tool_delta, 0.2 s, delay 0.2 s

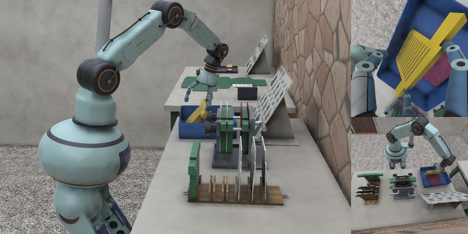R 105 501 2089, -30 95 1, 95 30 -4, 135, tips 0 -61 151, 76 36 145, -75 34 146. Base. Camera 1429, 0 26 96, 100 1 0

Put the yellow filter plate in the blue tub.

R500543526504501501484t500500500i478496506m523496506 B500500500
